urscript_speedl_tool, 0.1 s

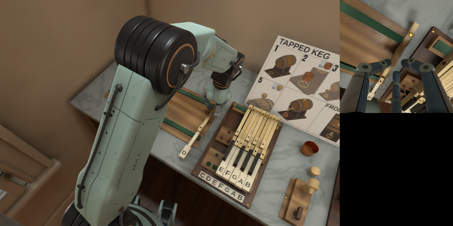R 160 682 464, 0 100 0, 83 0 -56, 26, tips 0 -22 147, 18 10 146, -18 10 147. Base. Camera 743, -2 84 55, 100 2 0

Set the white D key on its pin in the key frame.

speedl(in_tool([0.000, 0.000, 0.000, 0.00, 0.00, 0.00]), a=5)
rq_move(207)
set_thumb([0.000, 0.000, 0.000])
set_index([0.000, 0.000, 0.000])
set_middle([0.000, 0.000, 0.000])
set_base([0.000, 0.000, 0.00])
